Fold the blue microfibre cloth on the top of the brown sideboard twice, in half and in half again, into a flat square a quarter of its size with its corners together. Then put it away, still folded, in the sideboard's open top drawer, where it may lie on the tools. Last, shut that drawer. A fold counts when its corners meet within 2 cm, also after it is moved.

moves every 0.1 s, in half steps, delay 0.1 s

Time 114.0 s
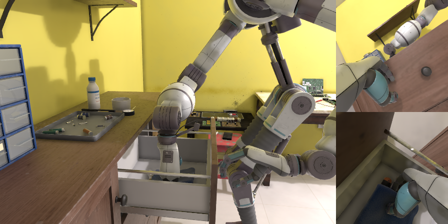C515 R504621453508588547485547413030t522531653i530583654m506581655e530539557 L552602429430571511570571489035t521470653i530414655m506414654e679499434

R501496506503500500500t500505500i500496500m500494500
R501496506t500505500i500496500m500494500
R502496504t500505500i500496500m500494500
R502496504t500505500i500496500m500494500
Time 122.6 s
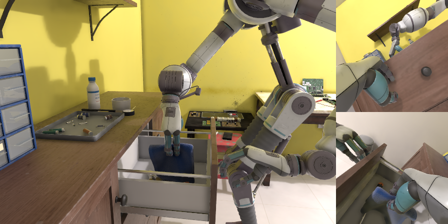C515 R505592462503598519482519403004t520539654i530563655m506565655e522541590 L552602429430571511570571489035t521470653i530414655m506414654e679499434

R498396493489500501500e448448514
R498392486492500501500e439432502
R495390483493500499500e438426494
R495390483494498501500e432410492
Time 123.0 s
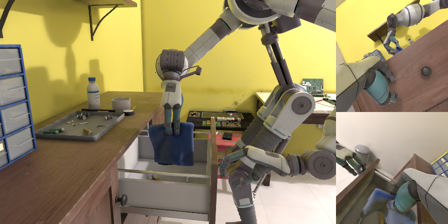C515 R505569460501600507482507402004t520539654i530563655m506565655e511530594 L552602429430571511570571489035t521470653i530414655m506414654e679499434

R498392483494498501500e441414491
R497392485494500501500e439402492
R498400486494500498500e443398495
R497418488496500499500e451404497
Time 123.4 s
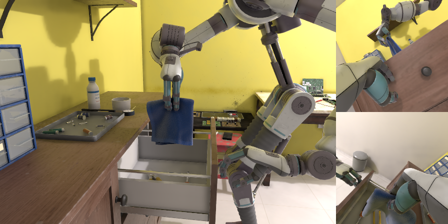C515 R504549457500600503483503402004t520539654i530563655m506565655e498512592 L552602429430571511570571489035t521470653i530414655m506414654e678499434

R499444492496500499500e471438497
R501472496
R498490499
hold
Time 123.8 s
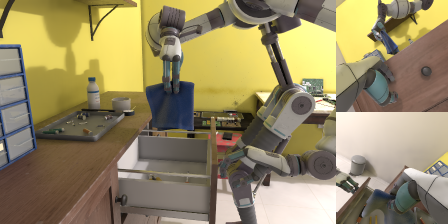C515 R504534454500600500482500402004t520539654i530563655m506565655e491497591 L552602429430571511570571489035t521470653i530414655m506414654e679499434

hold
hold
hold
hold
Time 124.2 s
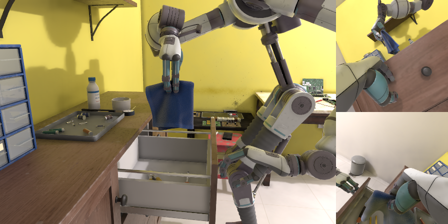C515 R504533454500600500482500402004t520539654i530563655m506565655e491498591 L552602429430571511570571489035t521470653i530414655m506414654e679499434

hold
hold
hold
hold
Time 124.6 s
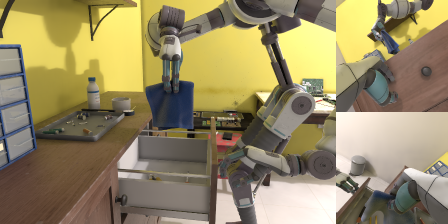C515 R504533454500600500482500402004t520539654i530563655m506565655e491498591 L552602429430571511570571489035t521470653i530414655m506414654e679499434

hold
hold
hold
hold
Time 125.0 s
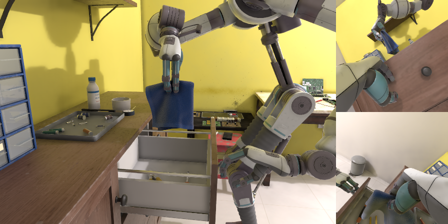C515 R504533454500600500482500402004t520539654i530563655m506565655e491498591 L552602429430571511570571489035t521470653i530414655m506414654e679499434

hold
hold
hold
R503522497497498500500
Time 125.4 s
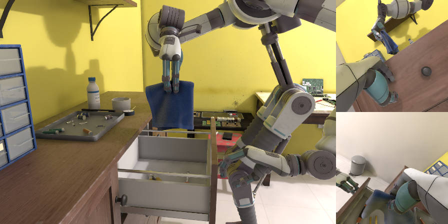C515 R504533454500600500482500402004t520539654i530563655m506565655e491498591 L552602429430571511570571489035t521470653i530414655m506414654e679499434

R505548494496498502500
R508576491494498501500
R509586489493500502500
R509596489492500501500
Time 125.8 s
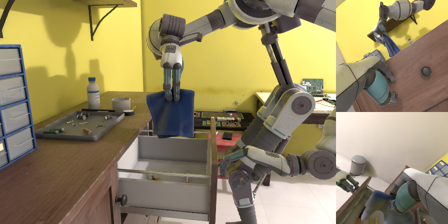C515 R504542453500600498483498401004t520539654i530563655m506565655e494503592 L552602429430571511570571489035t521470653i530414655m506414654e679499434

R508594486490498502500e545576508
R505590484490498502500e557590505
R505582481488500503500e554580503
R502572478488500503500
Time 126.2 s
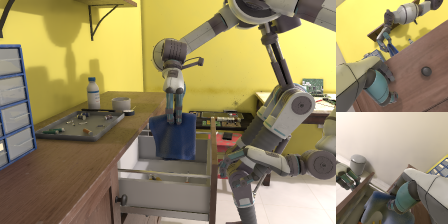C515 R506559450499600493484493401004t520539654i530563655m506565655e503519593 L552602429430571511570571489035t521470653i530414655m506414654e679499434

R499560476486500504500e547560499
R499554476485500503500e559570496
R500552477486500502500e557562497
R498544478488502503500e539540496
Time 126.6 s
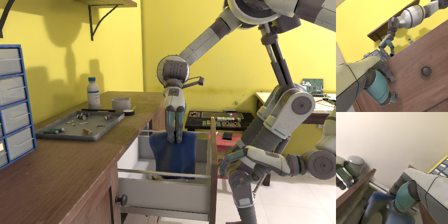C515 R506575445498599483485483403004t520539654i530563655m506565655e513532593 L552602429430571511570571489035t521470653i530414655m506414654e679499434

R498536480488502503500
R499522489
hold
hold
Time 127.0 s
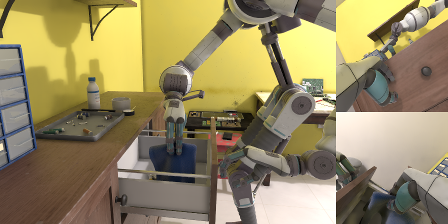C515 R506583441496597476485476404004t520540654i530563655m506565655e519538592 L552602429430571511570571489035t521470653i530414655m506414654e679499434

hold
R500500500
hold
hold
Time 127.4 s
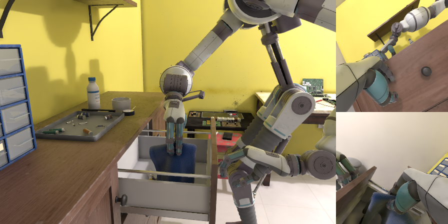C515 R506582441496597476485476404004t520540654i530563655m506565655e519538592 L552602429430571511570571489035t521470653i530414655m506414654e679499434

hold
hold
hold
hold
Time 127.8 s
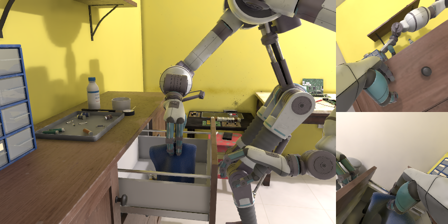C515 R506583441496597476485476404004t520540654i530563655m506565655e519538592 L552602429430571511570571489035t521470653i530414655m506414654e679499434

hold
hold
hold
hold
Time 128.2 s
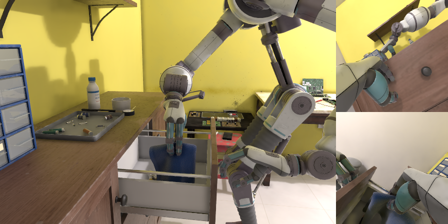C515 R506582441496597476485476404004t520540654i530563655m506565655e519538592 L552602429430571511570571489035t521470653i530414655m506414654e679499434

hold
hold
hold
hold
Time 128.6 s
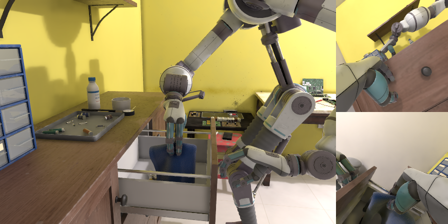C515 R506582441496597476485476404004t520540654i530563655m506565655e519538592 L552602429430571511570571489035t521470653i530414655m506414654e679499434

hold
hold
hold
hold
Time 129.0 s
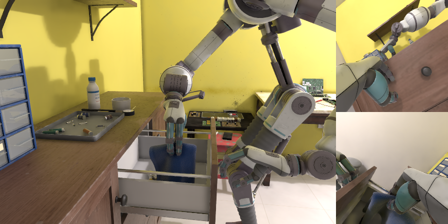C515 R506582441496597476485476404004t520540654i530563655m506565655e519538592 L552602429430571511570571489035t521470653i530414655m506414654e679499434

R500500497508500499500
R501500493517498498500
R502500488527498496500
R502504488533500493500
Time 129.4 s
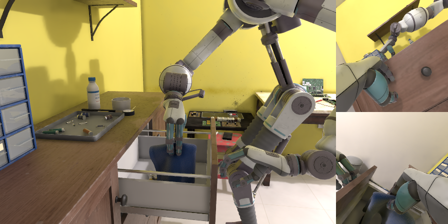C515 R506582440497598481485481403004t520539654i530563655m506565655e517536589 L552602429430571511570571489035t521470653i530414655m506414654e679499434

R500504487538500494500e486470425
R500504487538500494500e501482419
R502502488538500494500e499478418
R500502490536500493500e494468421
